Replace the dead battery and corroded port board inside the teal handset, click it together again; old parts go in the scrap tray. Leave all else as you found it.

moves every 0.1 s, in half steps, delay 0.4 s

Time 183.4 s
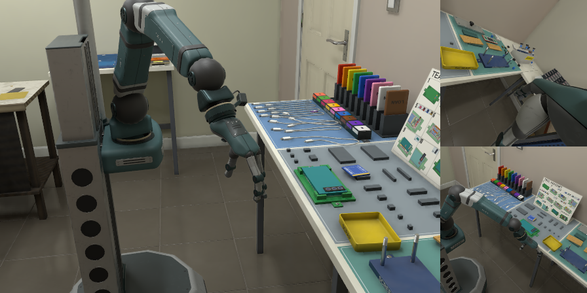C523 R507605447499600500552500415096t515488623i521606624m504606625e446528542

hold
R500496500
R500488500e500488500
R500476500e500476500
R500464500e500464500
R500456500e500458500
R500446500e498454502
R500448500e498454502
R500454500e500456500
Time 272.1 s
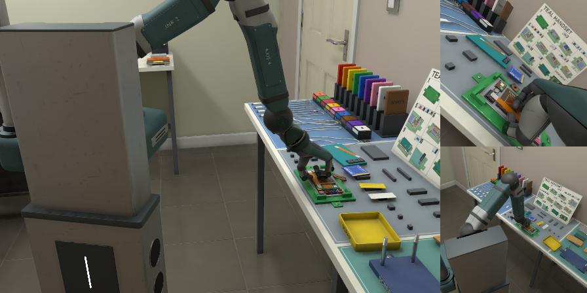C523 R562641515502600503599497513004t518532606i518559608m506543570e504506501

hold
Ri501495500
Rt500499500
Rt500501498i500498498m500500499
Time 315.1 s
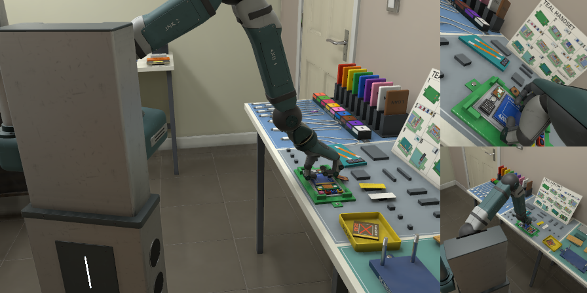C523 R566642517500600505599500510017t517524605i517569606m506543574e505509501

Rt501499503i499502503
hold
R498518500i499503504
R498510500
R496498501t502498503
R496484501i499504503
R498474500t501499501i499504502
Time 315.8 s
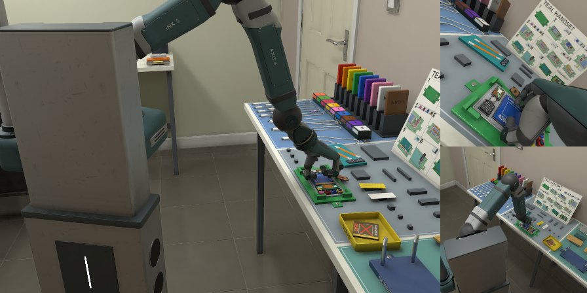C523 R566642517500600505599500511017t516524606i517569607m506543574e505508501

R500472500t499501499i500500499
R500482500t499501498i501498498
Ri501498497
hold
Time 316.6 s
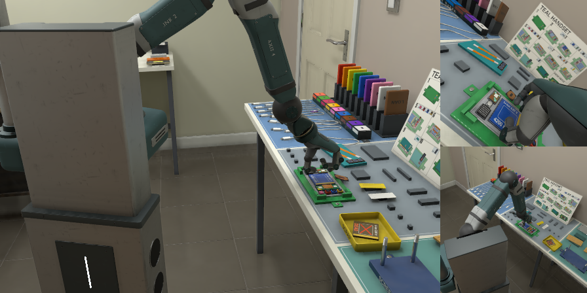C523 R566636517499600505599500511018t517524607i517570608m506543574e502504501

R509504527504500499500
R515504538506500501500
R515504540
R512502534504500501500
R506502521504500499500
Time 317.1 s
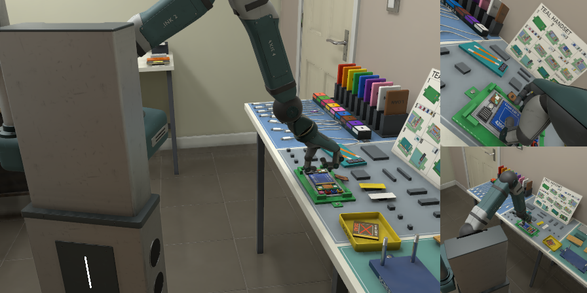C523 R567636519499600506599500511018t517524607i517570607m506543574e502504502

R502502510
hold
hold
hold
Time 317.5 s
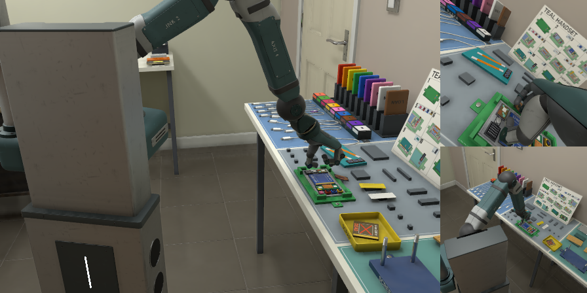C523 R569637526498600510599501511018t517524607i517570607m506543574e503506505

R500510502
R500520502
R500522502
R500518500
R500512500
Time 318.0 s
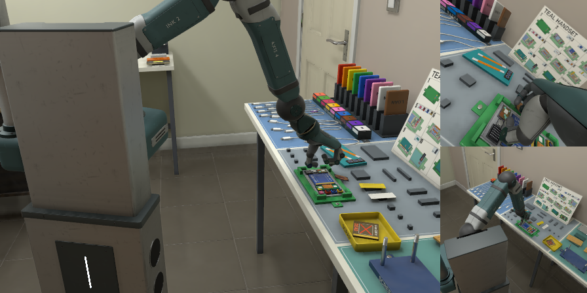C523 R569637527499599510599500511018t517524607i517570607m506543574e503507506

R500506500
hold
Rt500504500i500495500
hold
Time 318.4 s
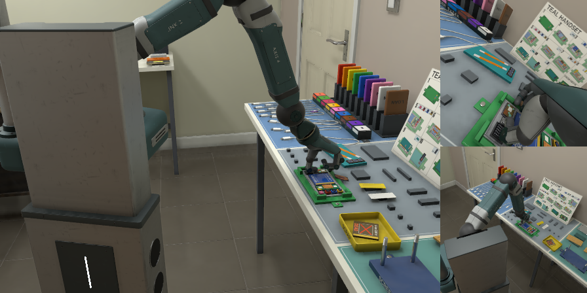C523 R570642527499599510599500511018t517524607i517570607m506543574e505510506

hold
Rt500502500i500495500
hold
Rt500499500i500499500
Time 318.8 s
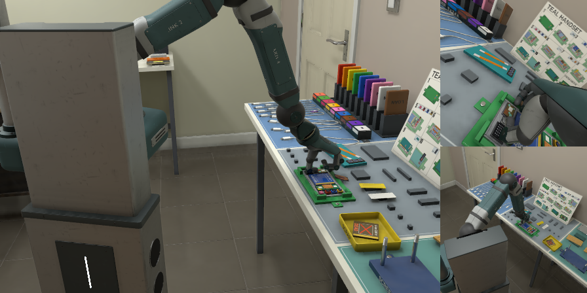C523 R570642527499599510599500511015t517525606i517568607m506543574e505510506

Rt500501499i500498498m500500497
Rt500503499i501496498
Ri501496498m500500497
Rt501505499i501494498m500500497
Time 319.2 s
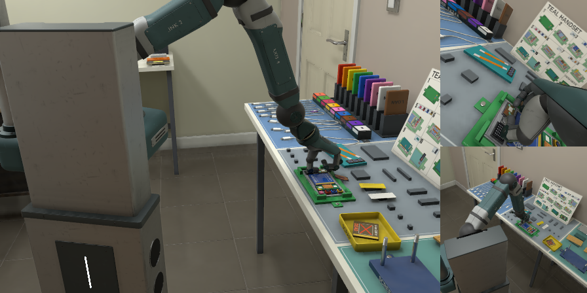C523 R570642527499599510599500511012t517527606i517564608m506543574e505510506

Ri501493498m500500497
Rm500500497
Ri501493497m500500497
hold
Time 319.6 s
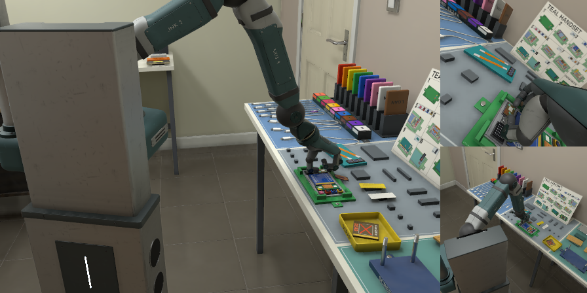C523 R569642527499599510599500511011t517528606i518565608m506543571e505510506

R500498500m500500497
R500490500
R502482500
R500478500t500505498m500501498
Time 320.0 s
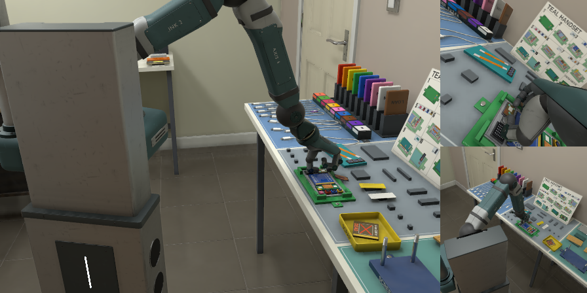C523 R569642527499599510599500511011t517528606i518565608m506543567e505510506

R500478498
R500480500
hold
R500496500
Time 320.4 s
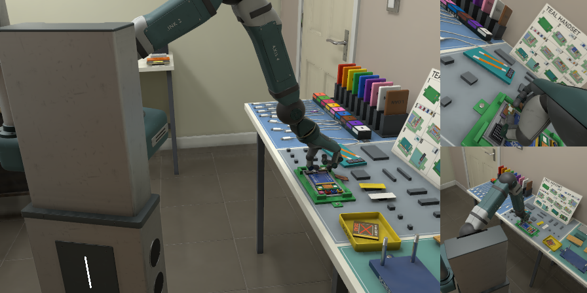C523 R570639527499599510599500511011t518528607i518564608m506543565e504509506

hold
hold
R500488500
R499474496
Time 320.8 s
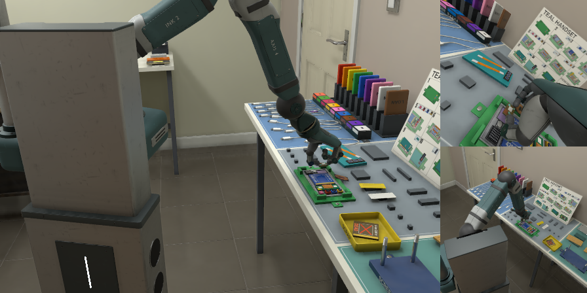C523 R570636527499599510599500511011t518528607i518564608m506544563e503506506

R501466480500504500500
R501468457500508500500
R500478433498512500500
R501488415498514500500
R502492404498516500500
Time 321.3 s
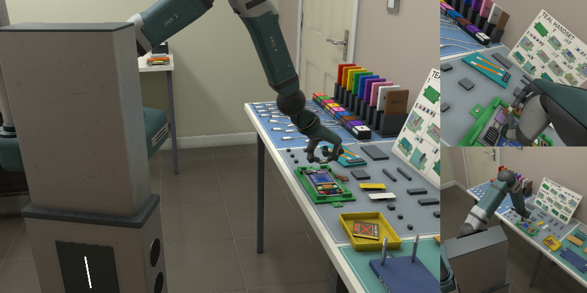C523 R570633527499599510599500510011t518528607i518564608m506544563e501504505

R501494402498518500500
R501494400498518500500
R501494400498516500500
R501492400496516501500
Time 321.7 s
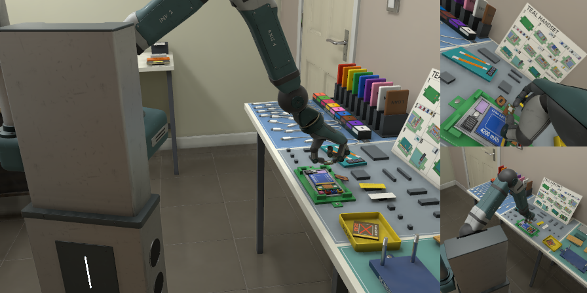C523 R570629512500600509600500501012t518528607i518564608m506544563e499500499

R501494400498516500500t498505497m500501499
R501494400498518500500
R501494400498518500500
R501492402498516500500
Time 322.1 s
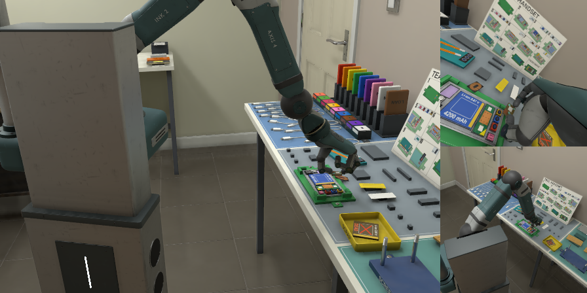C523 R570627493501600508599500489012t518528607i518564608m506544563e499498490

R502492404498516500500
R499494415498514500500
R500496429498510500500
R499498447498508500500
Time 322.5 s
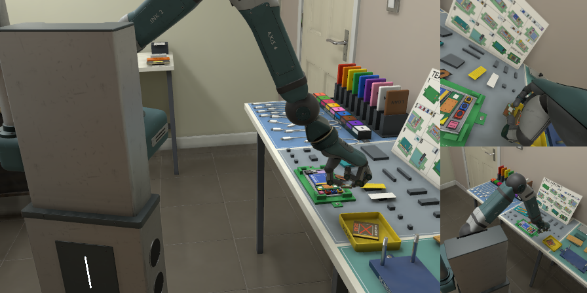C523 R571626473501600506597500477012t517528607i518565608m506545562e497497480

R500498464
R499498482
hold
R500500498500500500500
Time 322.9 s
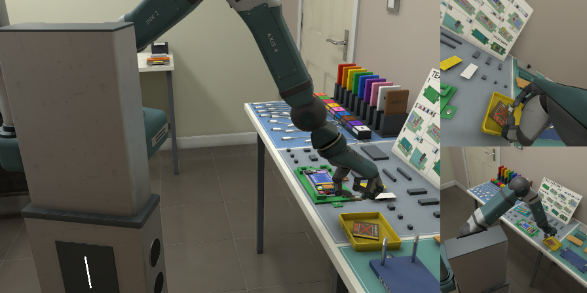C523 R571625457502600505595500468012t516528607i518565608m506545562e496498473

hold
hold
R503504493499502496500
R506508489499502494500
R513514480496502490500
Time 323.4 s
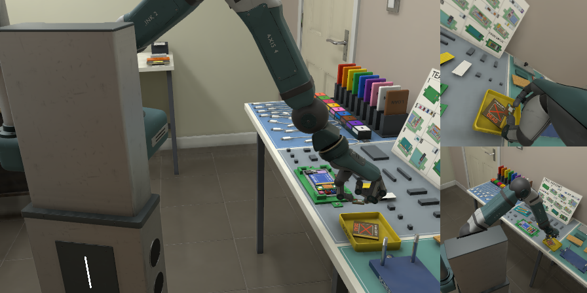C523 R571625454502600504594500466012t516528607i518565608m506545562e496498471

R518520473496504487500
R520528466495506483500
R524530461492506479500
R522530464493504481500
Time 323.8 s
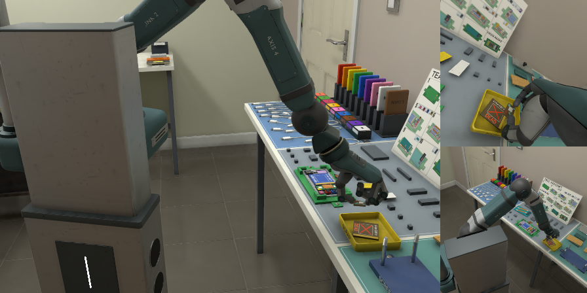C523 R572626453503600504594498465012t516528607i518565608m506545562e497499470

R515532471495504485500
R509534484496502490500
R503538493
R500532498
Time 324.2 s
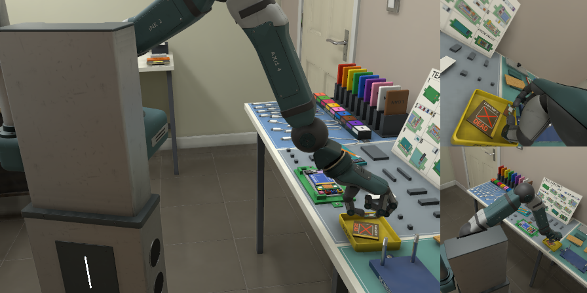C523 R577631446515599500592486463012t516528607i517565608m506545562e501505467

R500522498t501505497i501494498
R500512498
Rt501504498i501495498
R500502500t499501500i500498499
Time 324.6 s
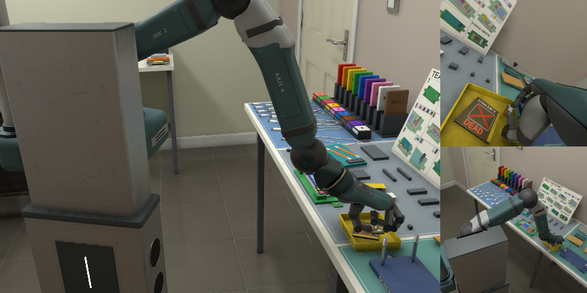C523 R579638442522598497590479462012t516528607i518565608m506545562e505513464

Rt499499500i500501499
Rt499496501i500503499
Rt499495502i499504500
Rt500497500m500499504
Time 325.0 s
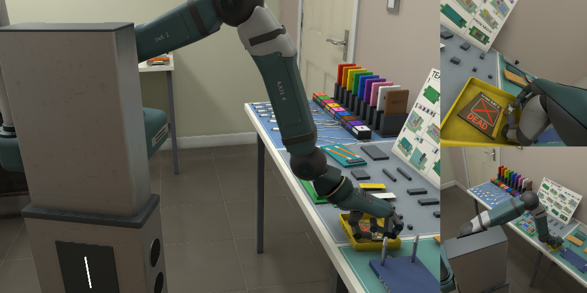C523 R579641442522597497590478462012t517528606i517565608m506545562e506516463

Ri500502500m500498507
Rm500498507
hold
Rm500500503
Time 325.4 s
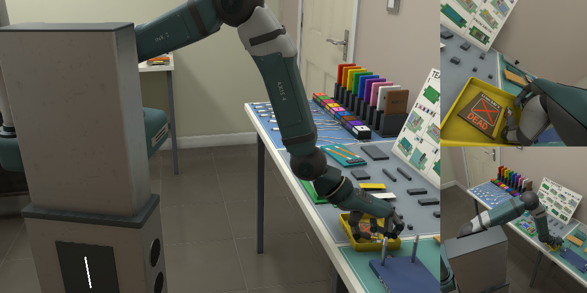C523 R579641442522597497590478462016t516525608i517567608m506545562e506516463

Rm500500503
Rm500500504
Rt501501500
R498498500
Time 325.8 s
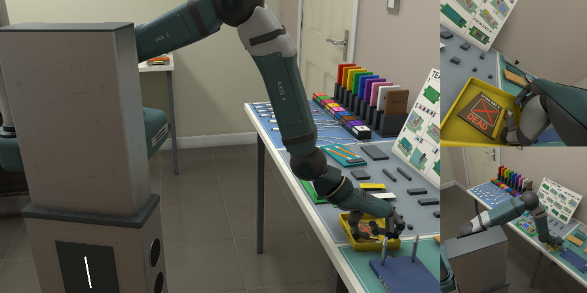C523 R579641442522597497590478462017t516524607i517569608m506543570e506516463

R498488500
R500476500
R498464502
R497456507502500502500
R492456512503498508500
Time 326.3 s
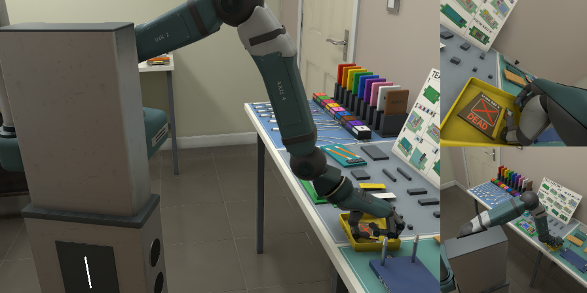C523 R579641442522597497590478462016t517525607i517569608m506543574e506516463

R485462519504498511500
R480468528505496517500
R478474534507496519500
R479480532507496519500
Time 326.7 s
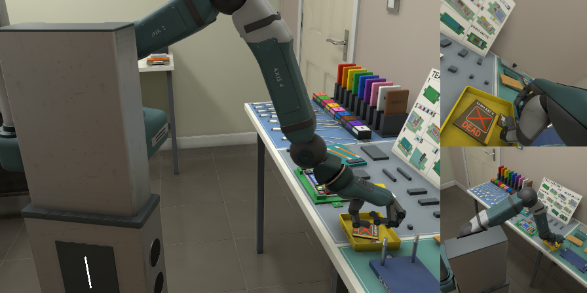C523 R579633443521598498590480462016t517525607i517569608m506543574e503510464

R482484527505496515500
R487488520504496511500
R490492514503498508500
R495496507
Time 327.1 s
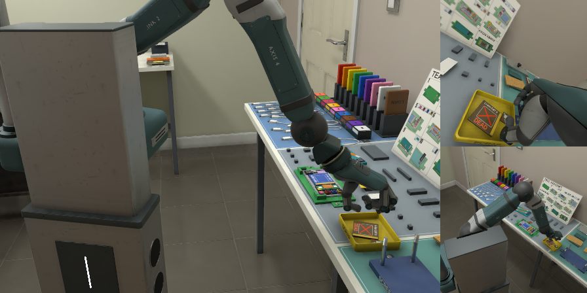C523 R574627449510599502593492463016t517525607i517569608m506543574e499502468

R499498504500500502500
hold
hold
hold
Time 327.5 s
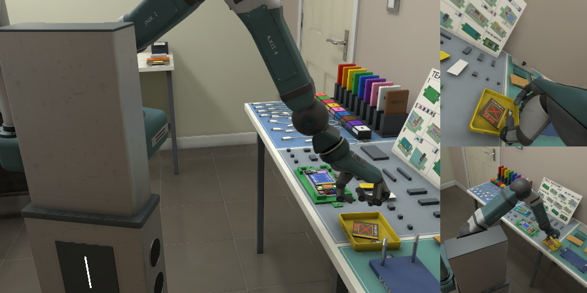C523 R571625452502600504594499465016t517525607i517569608m506543574e496499470

B506500502
B516500507
B527500512
B538501517
R500500500 B548501521
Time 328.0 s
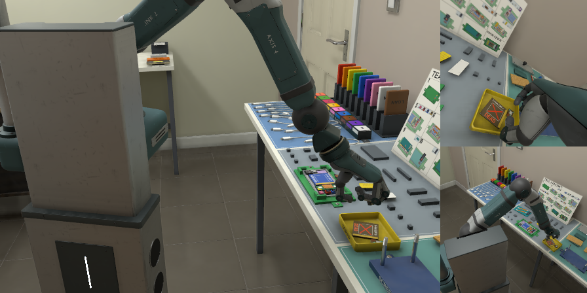C523 R571625453502600505594500465016t517525607i517569608m506543574e496498470

B556501523
B562501525
R500500502 B567502528
B570502530
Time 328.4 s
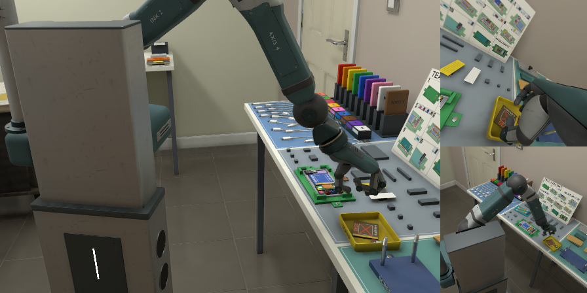C523 R574625466502600505595500468016t517525607i517569608m506543574e498498482

B571502529
B569502528
B565502527
B559502525
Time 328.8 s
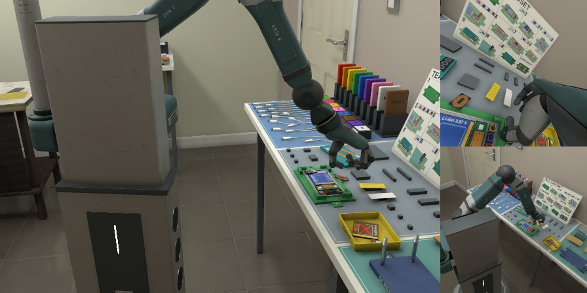C523 R579625501501600505597500475016t517525607i517569608m506543574e502498511

B553501522
B544501517
R499500496 B534501513
B523501510
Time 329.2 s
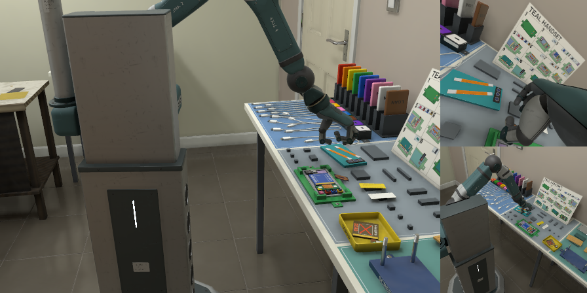C523 R581625542501600505599500483016t517525607i517569608m506543574e504498545

B511500504
hold
R500498500
hold
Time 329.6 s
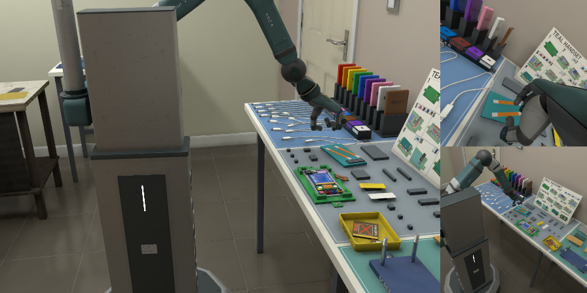C523 R581625569501600505599500489016t517525607i517569608m506543574e504498568

hold
hold
hold
R502502512500498500500t499498500i499502500
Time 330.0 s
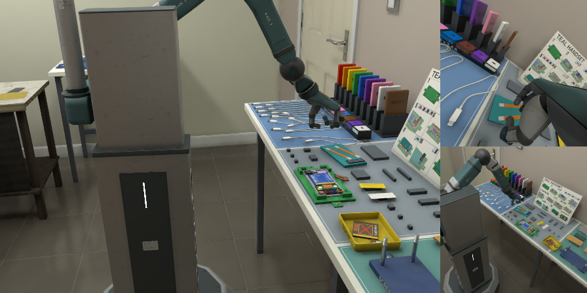C523 R581625572501600505599500489016t517525607i517569608m506543574e504498571

R503502528500494500500
R506504548500490500500
R509506561500488500500
R510510579500484500500
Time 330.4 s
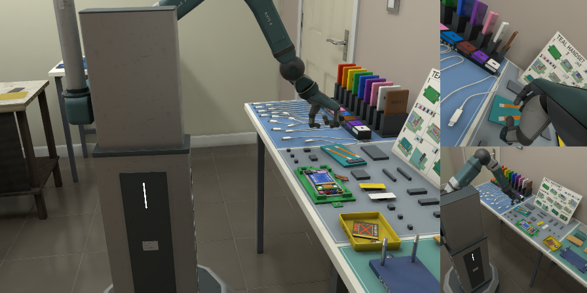C523 R581625572501600505599500489016t517525607i517569608m506543574e503498571

R512510591500482500500
R511510598502482500500
R511510600502482500500
R511512600502482500500
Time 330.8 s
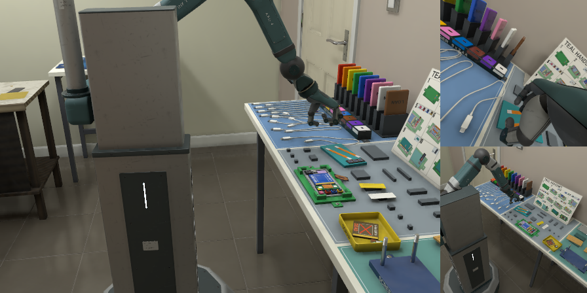C523 R582626581500600505600500496019t516523607i517571608m506543574e504499575

R514510601502482500500
R512510602502484500500
R512510602500484500500
R511510600500484500500
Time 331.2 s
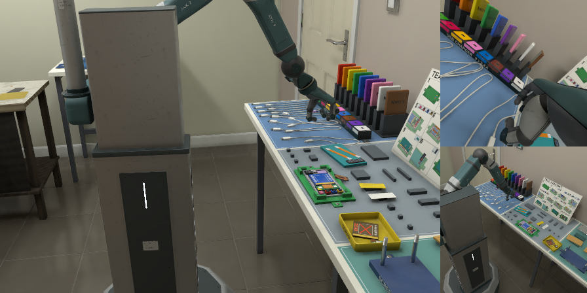C523 R584628600499600505600500508019t516523607i517571608m506543574e506503584

R511510600500484500500
R512510602502484500500
R511510600502486500500
R511510600502486500500
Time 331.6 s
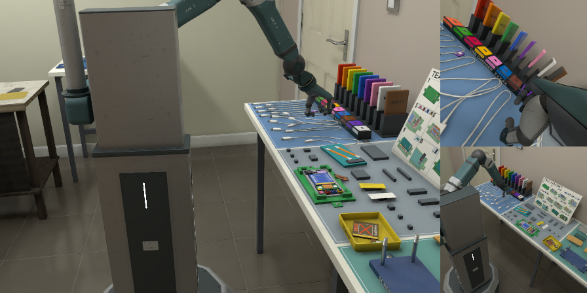C523 R587630620499600505598500520019t516523607i517571608m506543574e508508593

R511510598502486498500
R511510598502486498500
R511510596500488500500
R509508586500490500500
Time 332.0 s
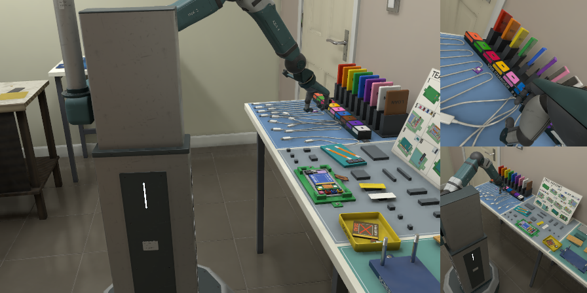C523 R589632641498600505595501531019t516523607i517571608m506543574e509515603

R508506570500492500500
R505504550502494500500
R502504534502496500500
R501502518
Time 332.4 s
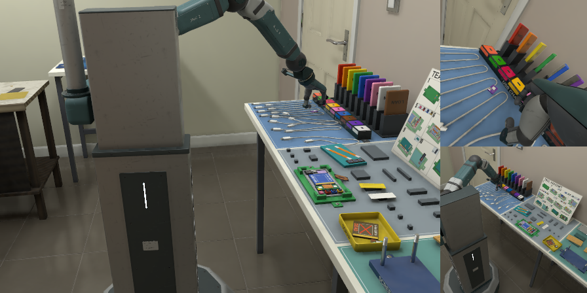C523 R592634660497600505592500540019t516523607i517571608m506543574e509524611

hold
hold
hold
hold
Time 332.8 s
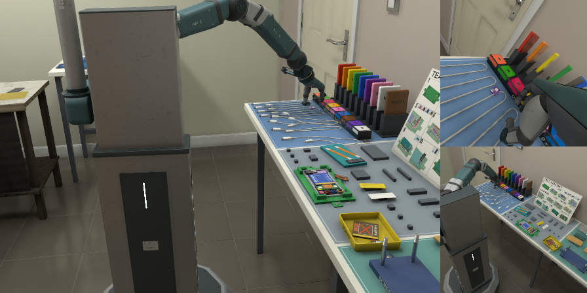C523 R593635672497600505590500544019t516523607i517571608m506543574e509531616

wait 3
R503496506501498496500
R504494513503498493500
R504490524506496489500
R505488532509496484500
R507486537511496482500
